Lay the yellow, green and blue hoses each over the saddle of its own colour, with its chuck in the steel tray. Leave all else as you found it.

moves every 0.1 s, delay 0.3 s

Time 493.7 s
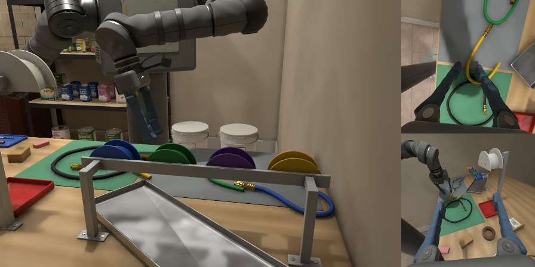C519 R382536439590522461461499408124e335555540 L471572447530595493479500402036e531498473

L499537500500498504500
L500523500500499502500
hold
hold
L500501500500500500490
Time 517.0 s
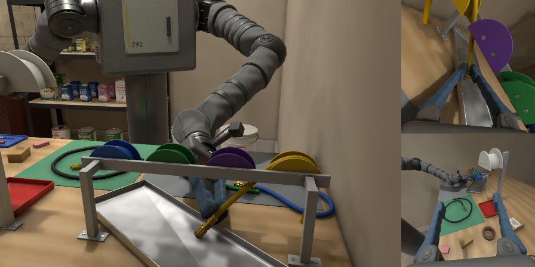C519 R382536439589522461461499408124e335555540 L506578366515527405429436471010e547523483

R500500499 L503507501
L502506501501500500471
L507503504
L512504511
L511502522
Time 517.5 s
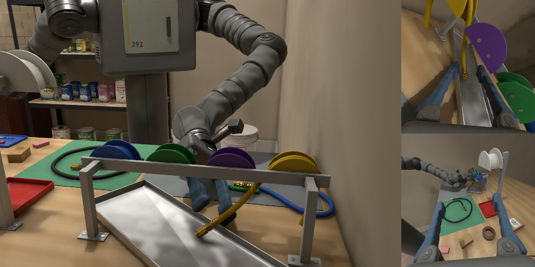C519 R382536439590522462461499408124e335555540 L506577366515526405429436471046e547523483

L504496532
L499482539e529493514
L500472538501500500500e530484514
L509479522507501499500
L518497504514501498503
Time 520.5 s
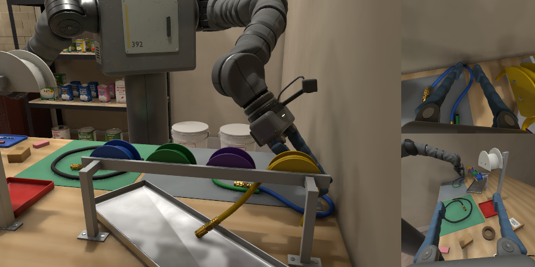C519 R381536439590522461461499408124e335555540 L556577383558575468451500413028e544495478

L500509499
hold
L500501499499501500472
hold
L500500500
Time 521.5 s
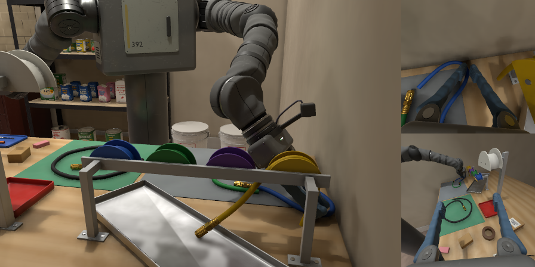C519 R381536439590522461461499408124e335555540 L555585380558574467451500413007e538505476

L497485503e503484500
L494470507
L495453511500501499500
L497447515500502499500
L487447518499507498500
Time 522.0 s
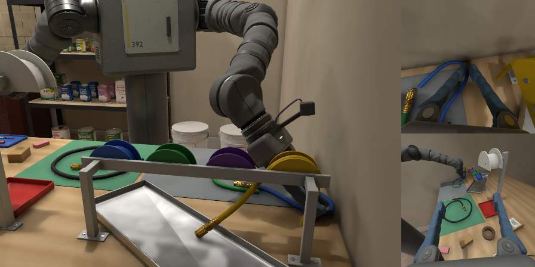C519 R381536439590522461461499408124e335555540 L554581380558574466450500413007e539501476

L473449522498512496500e523447516
L460452525497517495500e517448517
L455453526496518494500e512450517
L454454527496519494500e509454517
L456457525496518495500
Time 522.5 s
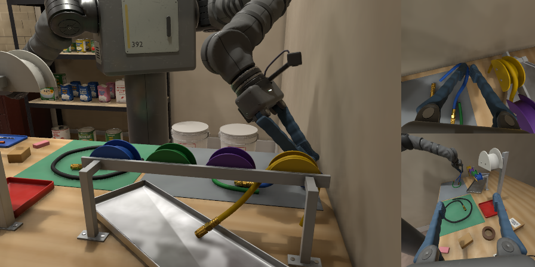C519 R381536439590522462461499408124e335555540 L546560388556570457440499420007e549480482

L468470518498512496500
L483484510499506498500
hold
hold
hold
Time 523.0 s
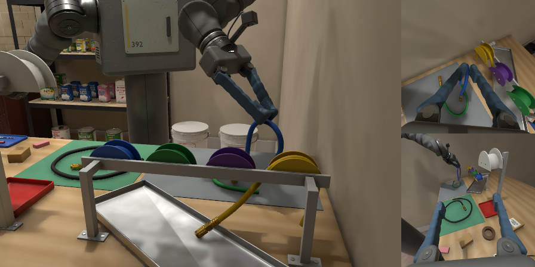C519 R381536439590522462461499408124e335555540 L531545397550564442425500434007e551466487

hold
hold
hold
hold
hold
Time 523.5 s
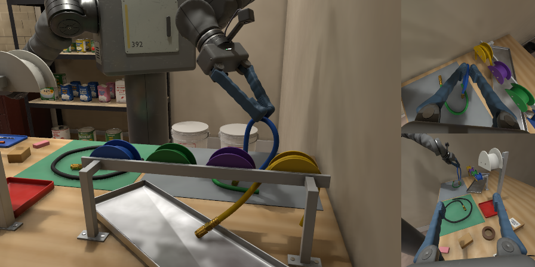C519 R381536439590522461461499408124e335555540 L530545397550564442424500435007e551465487

hold
hold
hold
L496477499499504500500
L491455497497508499500
L484436495495514498500
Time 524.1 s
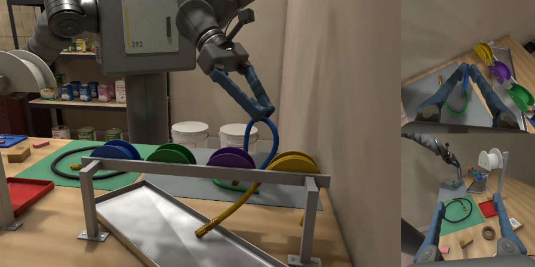C519 R381536439590522461461499408124e335555540 L530545397550564442424500435007e551465487

L478434494493518497500
L471437492492521497500
L466440491491522496500
L459446490491522496500
L454453488491522496500
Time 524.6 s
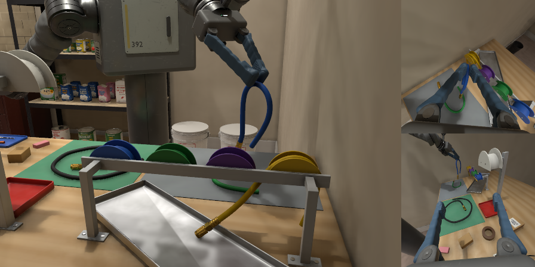C519 R381536439590522461461499408124e335555540 L524522395540558429413499451007e556456495

L450461487492522497500
L450468486492523497500e499499500
L449477486492523497500
L449484486491523496500
L449492487491523496500
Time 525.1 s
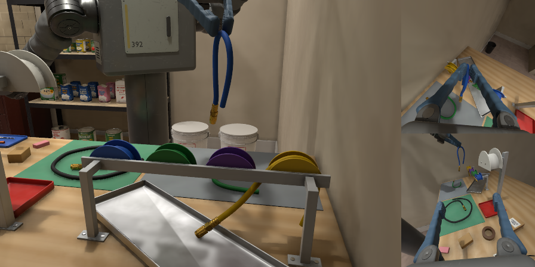C519 R381536439590522461461499408124e335555540 L505503390517548414402500480007e556452498

L449496486491523496500
L449499486492523497500
L450500486492523497500
L453501486493522497500
L458501487493522496500
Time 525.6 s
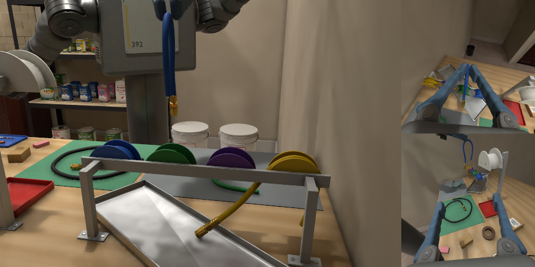C519 R381536439590522461461499408124e335555540 L486498385493537408401505509007e556456495

L464501489493522496500
L470501490493523496500
L477501492492523496500
L482501493492523496500
L489501495492522496500
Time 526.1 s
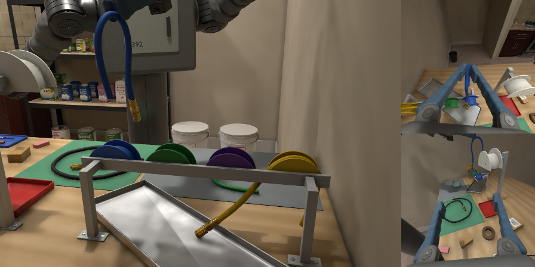C519 R381536439589522461461499408124e335555540 L466498379464529411410514542007e553464489

L495501497493522496500
L499501499493522496500
L500501501492523496500
L501501503491523496500
L501501504491523497500
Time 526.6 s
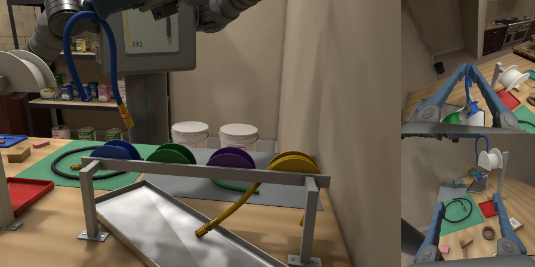C519 R381536439589522461461499408124e335555540 L461499377438523425429525566007e555468488

L501500505491523497500
L501500506491523498500
L501500507491523498500
L501501508491523499500
L501500508491523499500e476516484
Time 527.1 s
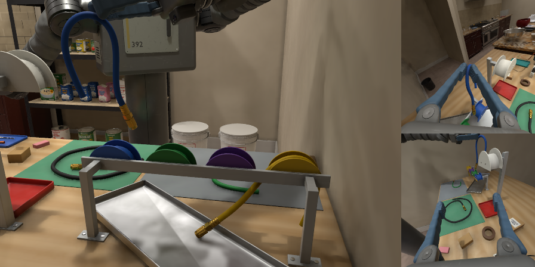C519 R381536439589522461461499408124e335555540 L461499378418518446455538581007e554474486

R500500500 L501501508491523499500e469517482
L501507507493520498500
L500512506495516499500
L500512504497509499500
hold
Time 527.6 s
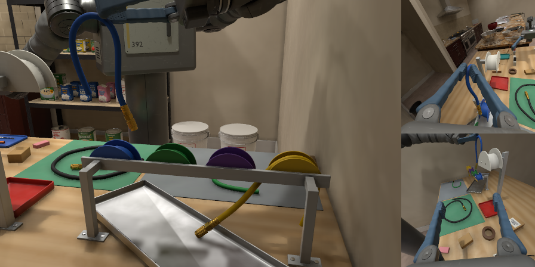C519 R381536439589523461461499408124e335555540 L462499381405515473483550585007e545481480

hold
hold
hold
hold
hold
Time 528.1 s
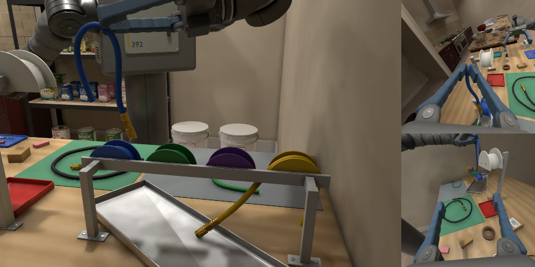C519 R382536439590522461461499408124e335555540 L462502382403515480491552585007e540485477

hold
hold
hold
hold
hold
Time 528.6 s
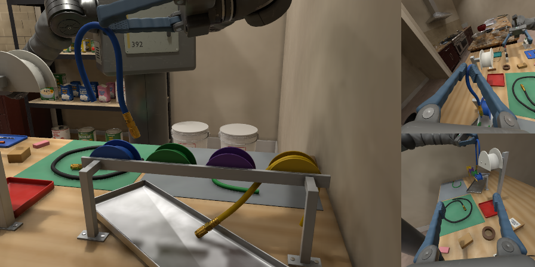C519 R382536439590522461461499408124e335555540 L462502382403515480491552585007e541485477

hold
hold
hold
hold
hold
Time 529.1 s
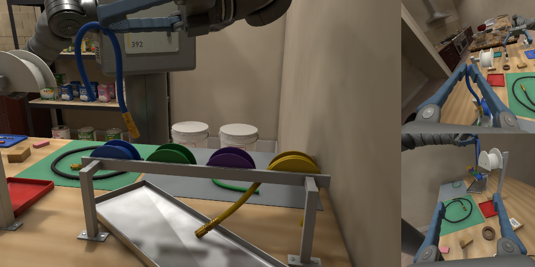C519 R382536439590522461461499408124e335555540 L462502382403515480491552585007e541485477

hold
hold
hold
hold
hold
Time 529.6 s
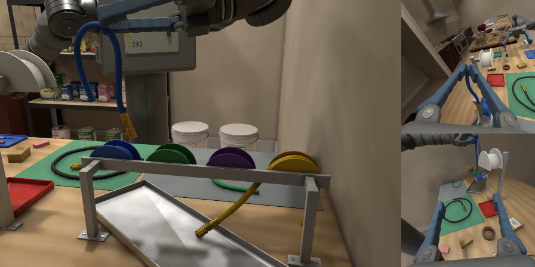C519 R382536439590522461461499408124e335555540 L462502382403515480491552585007e541485477

hold
hold
hold
hold
hold
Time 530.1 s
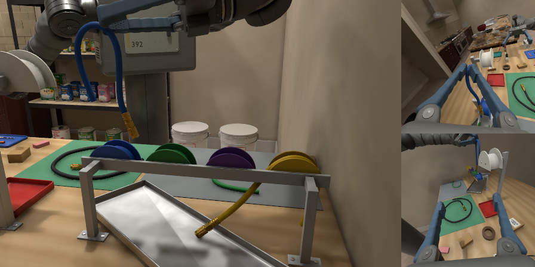C519 R382536439590522461461499408124e335555540 L462502382403515480491552585007e541485477

hold
hold
hold
hold
hold
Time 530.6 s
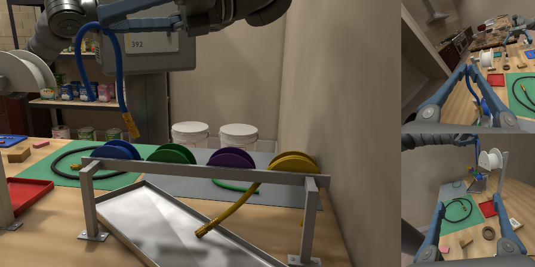C519 R382536439590522461461499408124e335555540 L462502382403515480491552585007e541485477

hold
hold
hold
hold
hold
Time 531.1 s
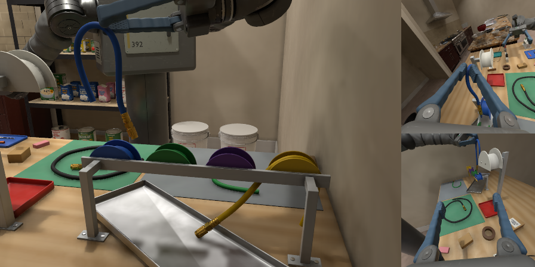C519 R382536439590522461461499408124e335555540 L462502382403515480491552585007e541485477

hold
hold
hold
hold
hold
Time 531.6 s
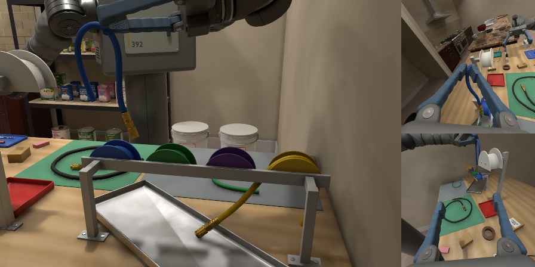C519 R382536439590522461461499408124e335555540 L462502382403515480491552585007e541485477

hold
hold
hold
hold
hold
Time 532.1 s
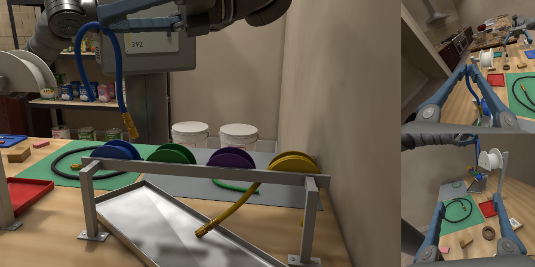C519 R382536439590522461461499408124e335555540 L462502382403515480491552585007e541485477

L499502499
L498507497500499499500
L496521498501499499500
L495536499502500499500
L494547500502500499500
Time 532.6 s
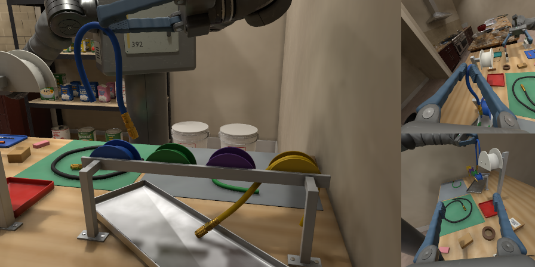C519 R382536439590522461461499408124e335555540 L462503382403515480491552585007e540485477

L494550501502501498500
L494549501502501498500
L495548501502501497500
L496546500502501494500
L496544500501501490500e487509496
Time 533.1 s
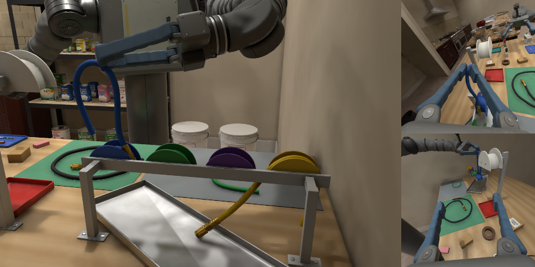C519 R382536439590522461461499408124e335555540 L460520382404518481492550586007e538495476

L495541501500501487500e488501497
L493538501500500486500e489497497
L489535502500500486500
L487531502500500486500
L489522502499500490500
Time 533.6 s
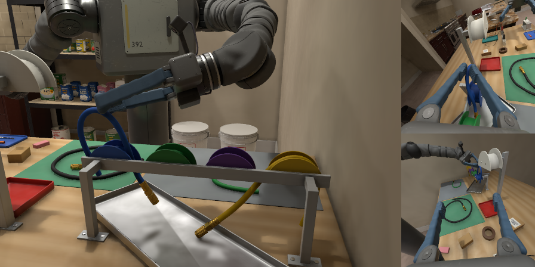C519 R382536439589522461461499408124e335555540 L458537382406528482498549587007e533500474

hold
L499504500500500498500
hold
hold
hold
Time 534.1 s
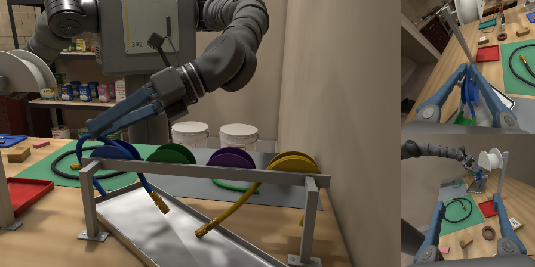C519 R382536439590522461461499408124e335555540 L454547383411542482506550587007e530499473

hold
hold
hold
hold
hold
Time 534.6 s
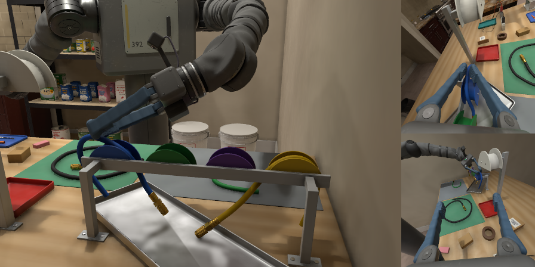C519 R381536439590522461461499408124e335555540 L454547383411542482506549587007e530499473

hold
hold
hold
hold
hold
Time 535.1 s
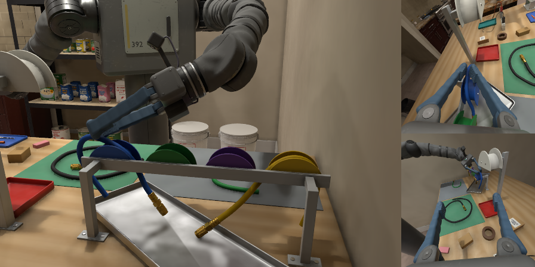C519 R382536439590522461461499408124e335555540 L454547383411542482506549587007e530499473

hold
hold
hold
hold
hold
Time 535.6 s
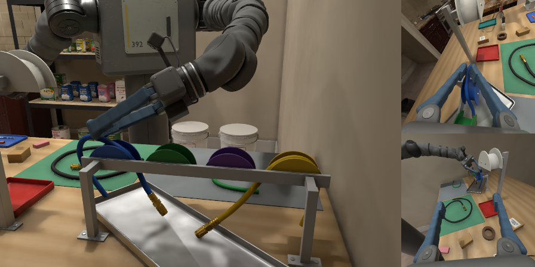C519 R382536439590522461461499408124e335555540 L454547383411542482506549587007e530499473

L500500500500500500512
hold
hold
hold
hold
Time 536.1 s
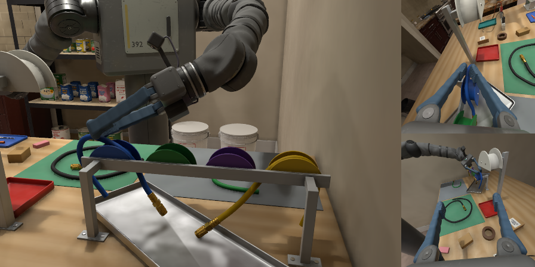C519 R382536439590522461461499408124e335555540 L454547383411542482506549587008e530499473

L500494503
L501486509500500500503
L503479517
L505478524
L506479532
